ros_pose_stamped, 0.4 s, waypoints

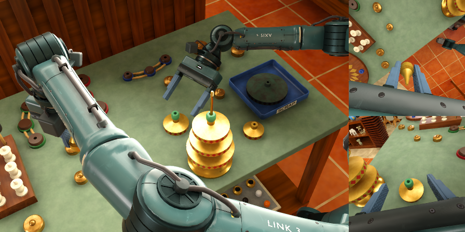R 570 -113 75, 16 85 -50, 98 -19 0, 87. L 592 224 295, -1 0 -100, -99 -11 1, 27. Base. Camera 195 504 891, 35 -54 -77, -87 -49 -5
right_pose: {position: {x: 0.5696, y: -0.1134, z: 0.0748}, orientation: {x: -0.669, y: -0.551, z: -0.385, w: 0.318}}
right_gripper: {position: 0.0865}
left_pose: {position: {x: 0.5922, y: 0.2241, z: 0.2953}, orientation: {x: 0.745, y: -0.667, z: -0.003, w: 0.003}}
left_gripper: {position: 0.0270}
base: {forward: 0.0000, left: 0.0000, turn_left: 0.000}

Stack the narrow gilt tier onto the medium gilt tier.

right_pose: {position: {x: 0.5751, y: -0.0905, z: 0.0165}, orientation: {x: -0.669, y: -0.551, z: -0.385, w: 0.317}}
left_pose: {position: {x: 0.5922, y: 0.2238, z: 0.2955}, orientation: {x: 0.745, y: -0.667, z: -0.003, w: 0.003}}
left_gripper: {position: 0.0000}
base: {forward: 0.0000, left: -0.0001, turn_left: 0.000}
